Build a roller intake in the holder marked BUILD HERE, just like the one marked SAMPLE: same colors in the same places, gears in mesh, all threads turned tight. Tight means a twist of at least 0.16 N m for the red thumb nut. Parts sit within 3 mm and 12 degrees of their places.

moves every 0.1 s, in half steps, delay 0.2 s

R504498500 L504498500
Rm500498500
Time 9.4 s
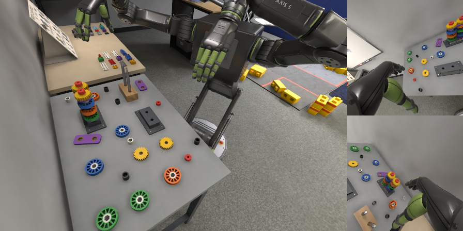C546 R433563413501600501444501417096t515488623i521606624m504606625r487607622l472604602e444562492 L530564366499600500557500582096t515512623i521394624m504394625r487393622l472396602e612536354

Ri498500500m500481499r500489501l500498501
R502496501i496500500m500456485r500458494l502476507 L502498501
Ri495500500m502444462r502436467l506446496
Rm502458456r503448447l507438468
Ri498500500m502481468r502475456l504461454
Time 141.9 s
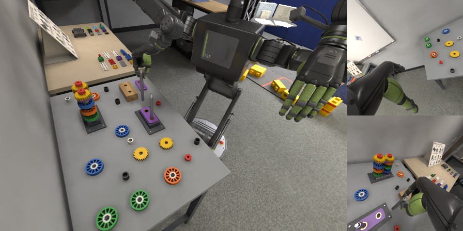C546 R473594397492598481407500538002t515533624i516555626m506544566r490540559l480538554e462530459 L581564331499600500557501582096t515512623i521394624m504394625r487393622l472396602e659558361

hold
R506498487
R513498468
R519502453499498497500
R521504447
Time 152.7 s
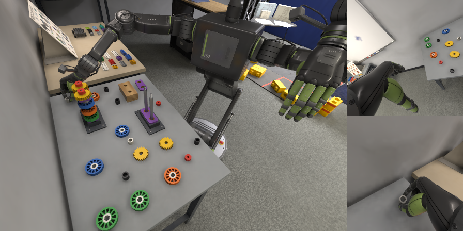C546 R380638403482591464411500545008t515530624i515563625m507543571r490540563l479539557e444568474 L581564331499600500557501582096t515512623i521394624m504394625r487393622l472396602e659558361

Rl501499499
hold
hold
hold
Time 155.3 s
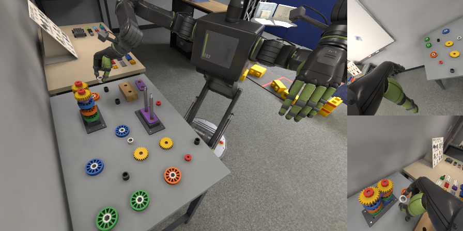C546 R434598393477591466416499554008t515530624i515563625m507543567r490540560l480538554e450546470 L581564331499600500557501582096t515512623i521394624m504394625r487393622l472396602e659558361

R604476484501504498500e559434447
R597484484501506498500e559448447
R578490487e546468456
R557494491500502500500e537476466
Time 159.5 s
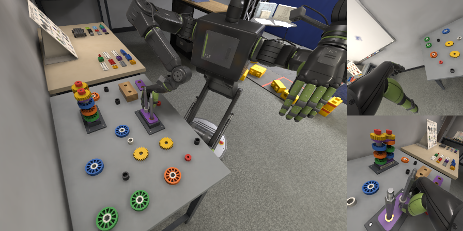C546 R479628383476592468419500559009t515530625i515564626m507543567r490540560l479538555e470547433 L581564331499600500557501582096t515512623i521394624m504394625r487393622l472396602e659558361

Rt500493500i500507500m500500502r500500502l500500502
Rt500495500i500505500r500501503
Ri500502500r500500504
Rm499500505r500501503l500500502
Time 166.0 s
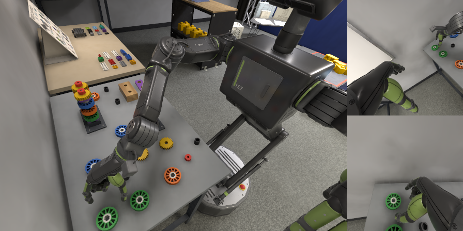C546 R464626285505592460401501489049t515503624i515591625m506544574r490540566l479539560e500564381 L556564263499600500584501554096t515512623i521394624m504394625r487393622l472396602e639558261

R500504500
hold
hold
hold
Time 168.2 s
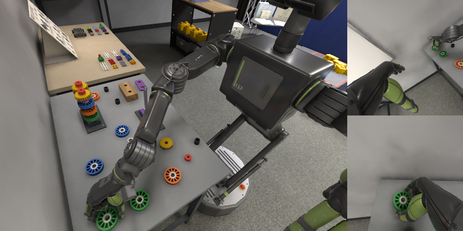C546 R463638278506591460401501486037t515510624i515581625m506544574r490540566l479539560e506580374 L556564263499600500584501554096t515512623i521394624m504394625r487393622l472396602e638558261

Rt501507500i501492500m500500497r500500497l500500498
Rt501507500i501491500
Rt501509499i501490499m500500497r500500497l501500497
Rt500510499m500500497r500500497
Rm500500497r500500497l501501498
Rm500500497r500500497l500500498
hold
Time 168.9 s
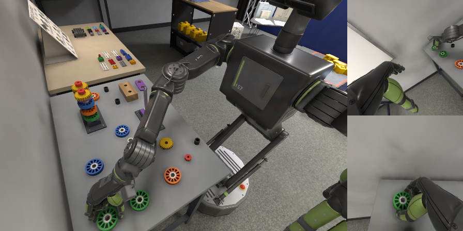C546 R463638278506591460401501486036t515511624i515579625m506544570r490540562l479539556e506580374 L556564263499600500584501554096t515512623i521394624m504394625r487393622l472396602e638558261

Rm500500498r500500498l501499499
hold
hold
Rl501499500
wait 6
R507482516500504500500e485494517
R513466529500510500500e470488533
R514454542499520502500e467484538
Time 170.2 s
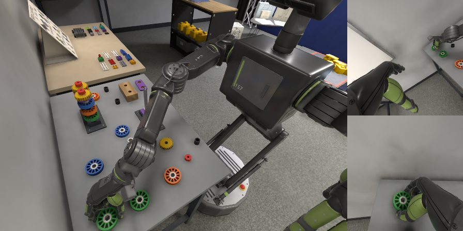C546 R463638278506591460401501486036t515511624i515579625m506544567r491540559l480538554e506580374 L556564263499600500584501554096t515512623i521394624m504394625r487393622l472396602e638558261

R521452550500530500500e474472531
R524450557498534499500e476464528
R526450561500534500500e481466528
R525452562501536498500
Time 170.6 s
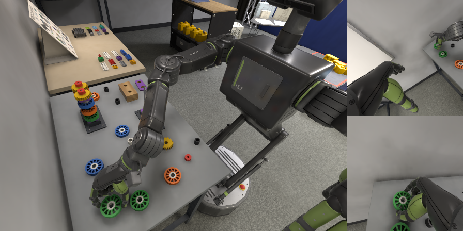C546 R466630286500591459400500501036t515511624i515579625m506544567r491540559l480538554e499576382 L556564264499600500584501554096t515512623i521394624m504394625r487393622l472396602e638558261

R526452561501536498500
R525454562501536498500
R525454562501536498500
R527454563501538498500
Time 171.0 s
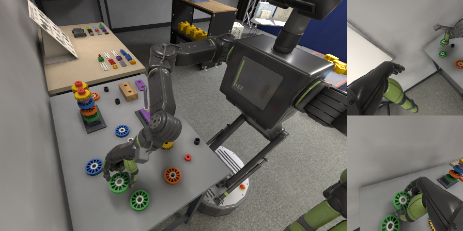C546 R471620298489591460404500527036t515511624i515579625m506544567r491540559l480538554e495569388 L556564263499600500584501554096t515512623i521394624m504394625r487393622l472396602e639558261

R527454563503538499500
R526458565503536499500e502460508
R526460565501536498500e505446510
R527460566501536498500e508442510
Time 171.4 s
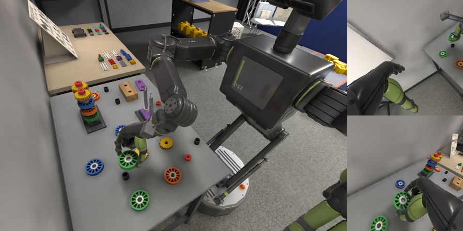C546 R476610312479591465415500552036t515511624i515579625m506544567r491540559l480538554e494563391 L556564263499600500584501554096t515512623i521394624m504394625r487393622l472396602e639558261

R529464567501536498500e512438512
R528466569501538498500e513440513
R527468571503538499500e515442514
R527472571504538498500e518442516
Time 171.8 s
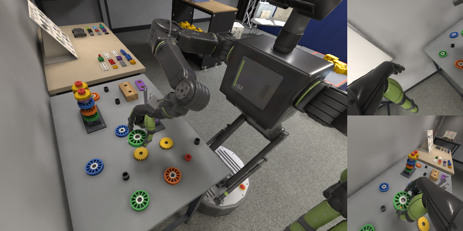C546 R481602326470591471431501573036t515511624i515579625m506544567r491540559l480538554e495550394 L556564263499600500584501554096t515512623i521394624m504394625r487393622l472396602e638558261

R527474571501538498500e519442519
R529476572501536498500e521444523
R530478573501536498500e523444524
R529484574501538498500e528444524
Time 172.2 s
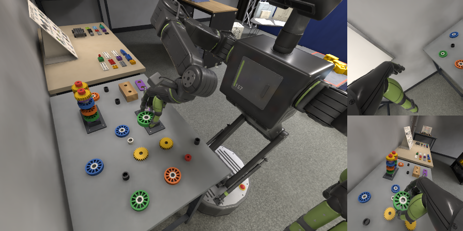C546 R487596341463591481454500589036t515511624i515579625m506544567r491540559l480538554e498538399 L556564263499600500584501554096t515512623i521394624m504394625r487393622l472396602e638558261

R528486573501538498500e529444525
R529488572501536498500e526454526
R527490566501534498500e517470527
R521496553501528498500e514476523
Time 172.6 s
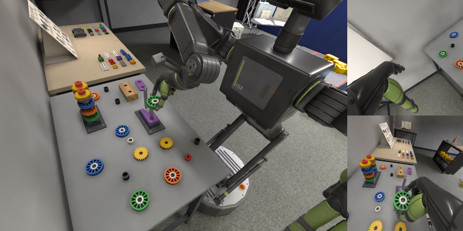C546 R492592357460591492480500598036t515511624i515579625m506544567r491540559l480538554e504526405 L556564264499600500584501554096t515512623i521394624m504394625r487393622l472396602e638558261

R515498540499520497500e518474513
R510498525501514498500e514482508
R507498516501508498500
hold
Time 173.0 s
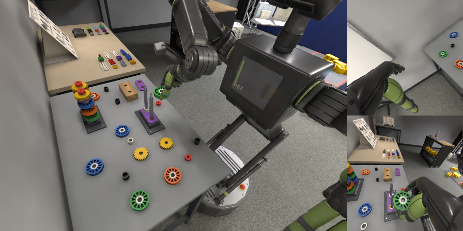C546 R497591369459591500500500600036t515511624i515579625m506544567r491540559l480538554e508519410 L556564264499600500584501554096t515512623i521394624m504394625r487393622l472396602e638558261

hold
hold
R479500508
R456502511
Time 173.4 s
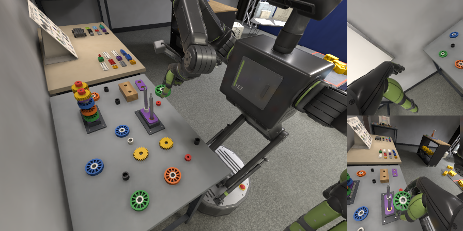C546 R498591370460591502503500600036t515511624i515579625m506544567r491540559l480538554e508518411 L556564263499600500584501554096t515512623i521394624m504394625r487393622l472396602e638558261

R449510511497500501500
R454518509
R471522508
R492524505500500500500
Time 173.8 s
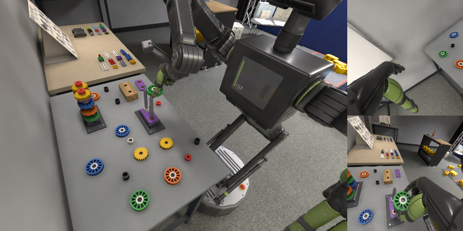C546 R489593372460592501503500600036t515511624i515579625m506544567r491540559l480538554e505521413 L556564264499600500584501554096t515512623i521394624m504394625r487393622l472396602e638558261

R502528501
R502530501
R502536504
R500544504
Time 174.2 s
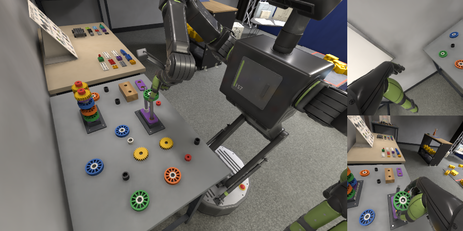C546 R486599372460592501503500600036t515511624i515579625m506544567r491540559l480538554e502524413 L556564263499600500584501554096t515512623i521394624m504394625r487393622l472396602e639558261

R501560503e488524478
R501574503e486532473
R502582501e483540471
R502582501498500499500
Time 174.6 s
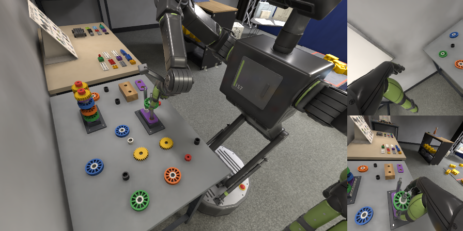C546 R486611372460591501503500600036t515511624i515579625m506544567r491540559l480538554e500528410 L556564264499600500584501554096t515512623i521394624m504394625r487393622l472396602e638558261

R501566503e479548485
R501544503e479544496
R502522504e486530501
hold
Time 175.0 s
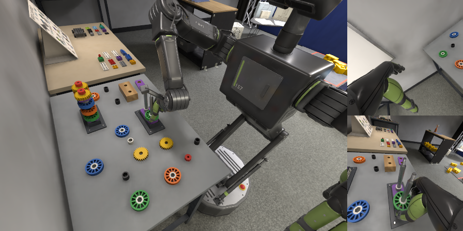C546 R487627372460592501503501600036t515511624i515579625m506544567r491540559l480538554e496538404 L556564263499600500584501554096t515512623i521394624m504394625r487393622l472396602e639558261

hold
hold
hold
Rt500508500i500494500l500499500
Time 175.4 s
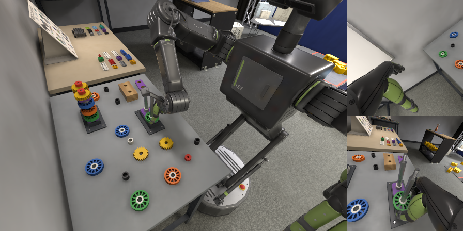C546 R487629372460592500503501600036t515510624i516579625m506544567r491540559l480538554e494542404 L556564263499600500584501554096t515512623i521394624m504394625r487393622l472396602e639558261

Rt500503500i500498500l500499500
R499498502t500499500i500501500l500501500
Rt500497500i500503500l500501500
Rt500495500i500505500
R501498503t500494500i500508500m500500503r500500502l500500502
Rt500498500i500506500m500499505r500498503l500500503
Rm500500506r500500505
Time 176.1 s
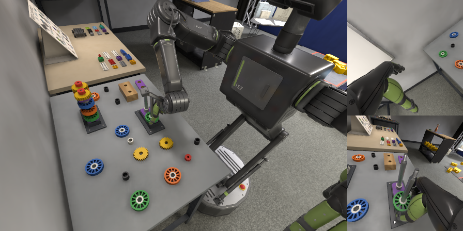C546 R487629372460592501503501600041t515507624i516582625m506544567r491540559l479539554e494542404 L556564263499600500584501554096t515512623i521394624m504394625r487393622l472396602e638558261

R501494503t500502500l500501503
R501478503m500500503r499501503l500501503
R501458503l500500502
R501434503r500500502
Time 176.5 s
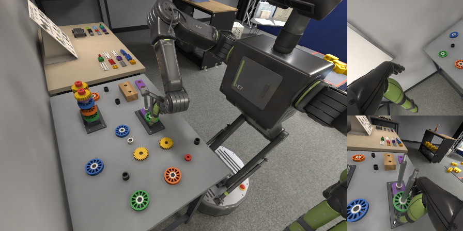C546 R487628372460592500503501600045t515505624i515588625m506544573r491540563l479539557e494542404 L556564263499600500584501554096t515512623i521394624m504394625r487393622l472396602e638558261

R501414503
R499404502r500500501
R499402502
R501406503
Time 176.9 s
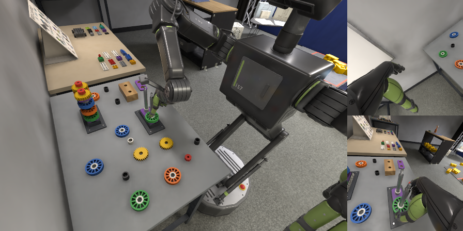C546 R487615372460592500503501600045t515506624i515588625m506543574r490540566l478539559e496534409 L556564263499600500584501554096t515512623i521394624m504394625r487393622l472396602e638558261

R501414503502500501500e534450514
R499432502e539448505
R499452502e528466503
R501476503
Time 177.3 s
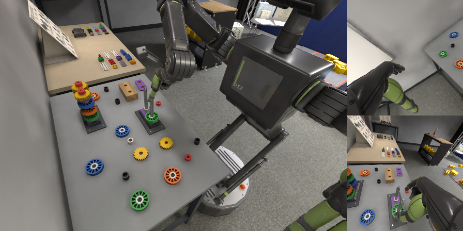C546 R486595372460592501503501600045t515506624i515588625m506543574r490540566l479539559e502524415 L556564264499600500584501554096t515512623i521394624m504394625r487393622l472396602e638558261

hold
hold
hold
R501498503 B499499500
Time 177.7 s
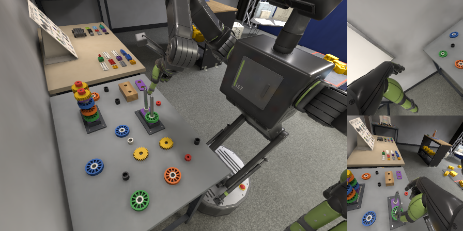C546 R486588372460592501503500600045t515506624i515588625m506543574r490540566l479539559e506520415 L556564263499600500584501554096t515512623i521394624m504394625r487393622l472396602e638558261

B495492500
B488480500
B482471500
B482471500
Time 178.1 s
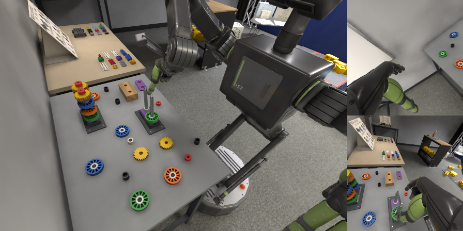C546 R486588372460592501503500600045t515506624i515588625m506543574r490540566l479539559e506520417 L556564264499600501584500554096t515512623i521394624m504394625r487393622l472396602e638558263

B488480501
hold
hold
hold
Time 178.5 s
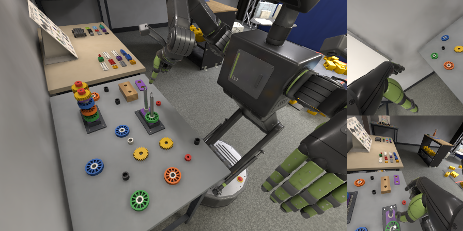C546 R486588389460592500503502600044t515506624i515588625m506543574r490540566l479539559e505519430 L555562281499600499585501553096t515512623i521394624m504394625r487393622l472396602e638558276

hold
hold
hold
hold
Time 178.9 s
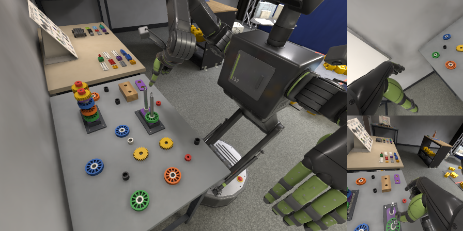C546 R486588385460592501503500600044t515506624i515588625m506543574r490540566l479539559e505520429 L556565276499600501584500554096t515512623i521394624m504394625r487393622l472396602e639558276

hold
hold
R485500512500498500500t500510500i500490500 L501498503
R466504528500496500500t500512500i500488500
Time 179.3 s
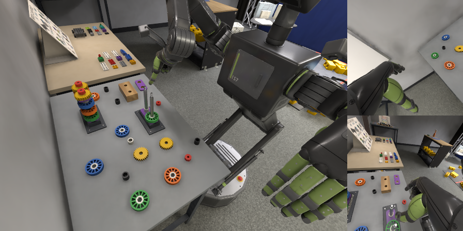C546 R486588387460592501503500600044t515506624i515588625m506543574r490540566l479539559e505520430 L556564278499600500584501554096t515512623i521394624m504394625r487393622l472396602e638558276

R448516543500492500500t500511500i500489500
R436528550500488500500t500501500i500499500
R431536551500486500500t500505499i500494499m500500498r500500498l500501499
R428540552500486500500t500502500i500497500m500501500r500501500l501500500e480524551
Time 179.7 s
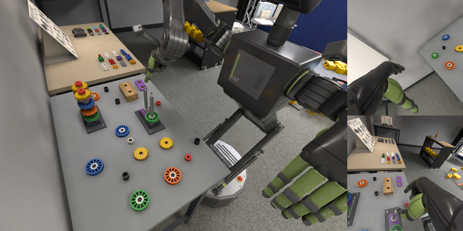C546 R479590391460592500500500600029t515516624i515577626m506543574r490540566l479539559e502521435 L556564278499600500584501554096t515512623i521394624m504394625r487393622l472396602e638558276

R428542552499484502500t500503500m500500501r500500501
R430542553499484502500t500502500i500497500m500500501r500500501
R430542553500484500500t500499500i499500500e473548559
R427544554502484501500t500501500e470564564
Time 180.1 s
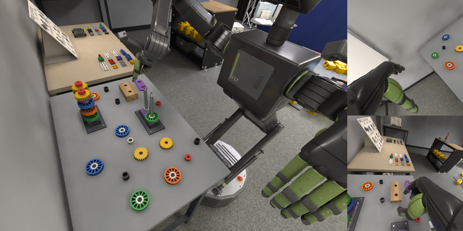C546 R463599402460592495488500599024t515519624i516574625m506544574r490540566l479539559e498527447 L556564278499600500584501554096t515512623i521394624m504394625r487393622l472396602e638558276

R425546553501484503500e474574566
R428546552499484502500e483572562
R429544550499484502500e489570559
R430546549499484502500e493572554
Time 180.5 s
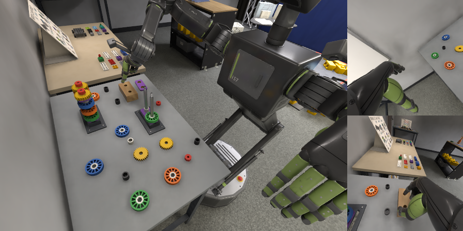C546 R447609413462592491476500597023t515520624i515573625m506543574r490540566l479539560e492540460 L555564278499600500584501554096t515512623i521394624m504394625r487393622l472396602e638558276

R433546548501486503500e497568547
R440544545501486503500e501550536
R454536533499490502500e503530523
R469526521499494502500
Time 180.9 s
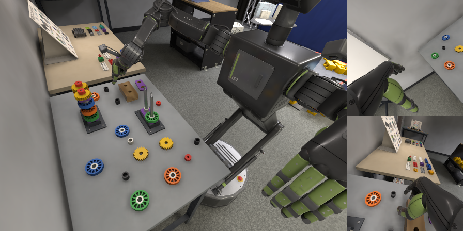C546 R432620423463592487465500594023t515520624i515573625m506543574r490540566l479539560e490555472 L556564278499600500584501554096t515512623i521394624m504394625r487393622l472396602e638558276

R484518511 L503498499
R494512506
Re500514504
hold
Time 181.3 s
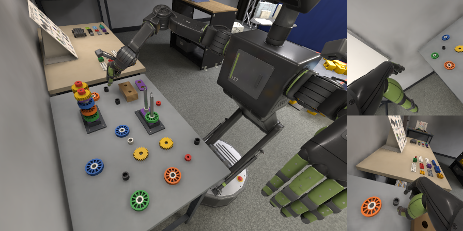C546 R424627428463592485460499592023t515520624i515573625m506543574r490540566l479539560e490560475 L555564278499600500584501554096t515512623i521394624m504394625r487393622l472396602e638558276

hold
hold
hold
hold
hold
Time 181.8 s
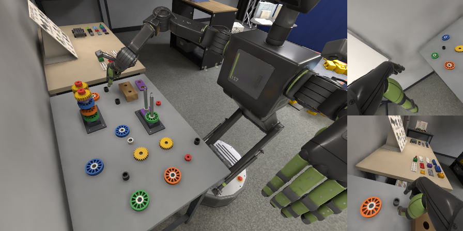C546 R424628429463592484460499592023t515520624i515573625m506543574r490540566l479539560e490562475 L555564278499600500584501554096t515512623i521394624m504394625r487393622l472396602e638558276

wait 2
R489516495
R477534491497500501500
R479542492
R490538496
R498522499
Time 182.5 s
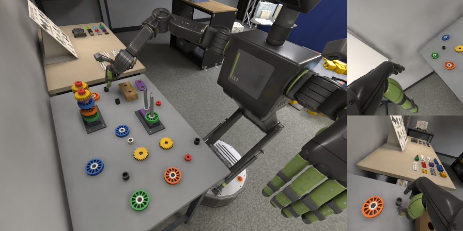C546 R421632427463592484460500592023t515520624i515573625m506543574r490540566l479539560e489563472 L556564278499600500584501554096t515512623i521394624m504394625r487393622l472396602e638558276

R502506501
hold
hold
Rt500504500i500495500
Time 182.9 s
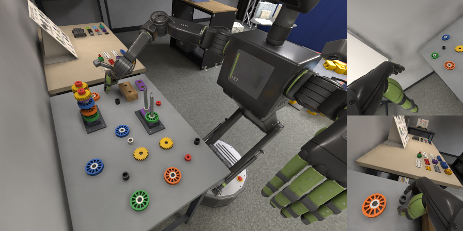C546 R420637427463591483460501592023t515520624i515573625m506543574r490540566l479539560e488566470 L555564278499600500584501554096t515512623i521394624m504394625r487393622l472396602e638558276

hold
Rt500504500i500495500
Rt500504500i500494500
Rt500504500i500494500
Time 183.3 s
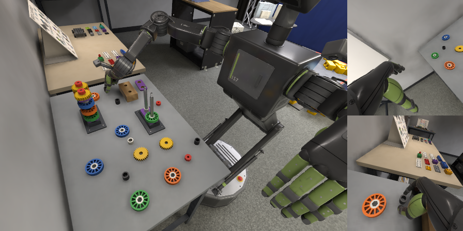C546 R420637427463591483460500592018t515524624i515570626m506543574r490540566l479539560e488566470 L555564278499600500584501554096t515512623i521394624m504394625r487393622l472396602e638558276

Ri500494500
Rt500504500i501494500
Rt500504500i501494500
Rt499500500i500498500
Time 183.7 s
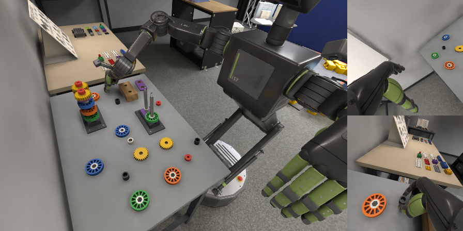C546 R420637427463591483460500592011t515527624i515564626m506543574r490540566l479539560e488566470 L555564278499600500584501554096t515512623i521394624m504394625r487393622l472396602e638558276

Rt500504499i500494498m500500499r500500499l500500499
Rt500507498i501492497m500500497r500500497l500500497
Rt501508498
Rt501510498i501493498m500500497r500500497
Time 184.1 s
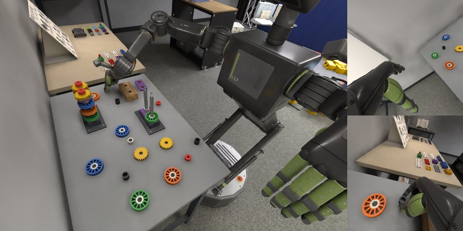C546 R420637427463591483460500592010t515527625i515561626m506543574r490540565l479539559e488566470 L555564278499600500584501554096t515512623i521394624m504394625r487393622l472396602e638558276

Rt501509498m500500497r500500497l501501497
Rm500500497
Ri501492498r500500498l501499499
Rl501499499
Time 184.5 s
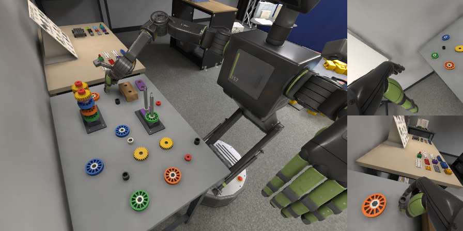C546 R420637427463591483460500592009t515528624i515561626m506544570r490540561l479539555e488566470 L555564278499600500584501554096t515512623i521394624m504394625r487393622l472396602e638558276

Rm500500499
hold
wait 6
R507478497
R512454491
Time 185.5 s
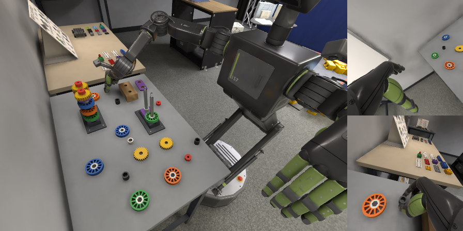C546 R420637427463591483460500592009t515528624i515561626m506544568r490540560l480539554e488566470 L555564278499600500584501554096t515512623i521394624m504394625r487393622l472396602e638558276

R525436482500502500500
R540426473e506462499
R550422465502502501500
R555422461
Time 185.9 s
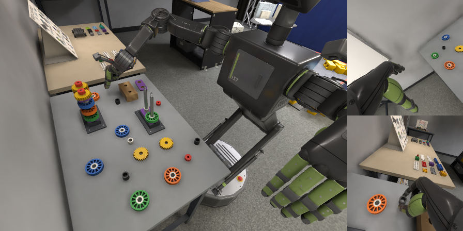C546 R423627424463591483461501592009t515528624i515561626m506544568r490540560l480539554e488563471 L555564278499600500584501554096t515512623i521394624m504394625r487393622l472396602e638558276

R557424457500504500500
R558426456
R562428453501502498500
R564430453501504498500
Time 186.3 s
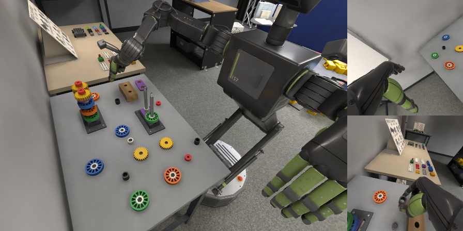C546 R435610415462591485463500593009t515528624i515561626m506544568r490540560l480539554e489554469 L555564278499600500584501554096t515512623i521394624m504394625r487393622l472396602e638558276

R565436451e508442456
R569442449500502500500e518424448
R573450446500502500500e523424444
R577458444501504498500e526432439
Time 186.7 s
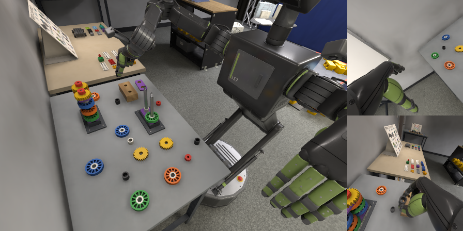C546 R449596404462591486464500593009t515528624i515561626m506544568r490540560l480539554e490545462 L555564278499600500584501554096t515512623i521394624m504394625r487393622l472396602e638558276

R578470442e530436432
R579480440498502499500e534440429
R578492442498502499500e534452429
R574502449501504498500e526472431
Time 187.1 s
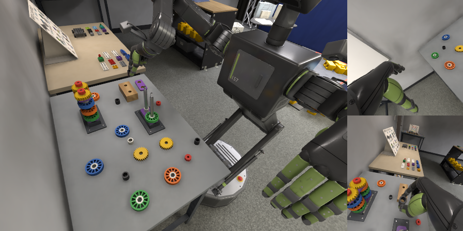C546 R466588392461591487466499594009t515528624i515561626m506544568r490540560l480539554e496529449 L556564278499600500584501554096t515512623i521394624m504394625r487393622l472396602e638558276

R557508460
R541508471
R524508484498500499500
R513504494
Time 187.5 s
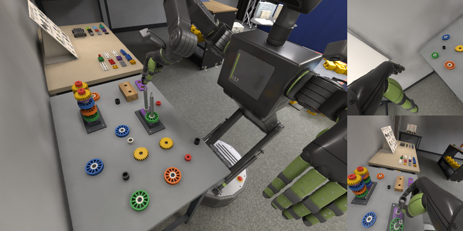C546 R480589381461591488468499595009t515528624i515561626m506544568r490540560l480539554e502522434 L556564278499600500584501554096t515512623i521394624m504394625r487393622l472396602e638558276

R507500500
hold
hold
hold
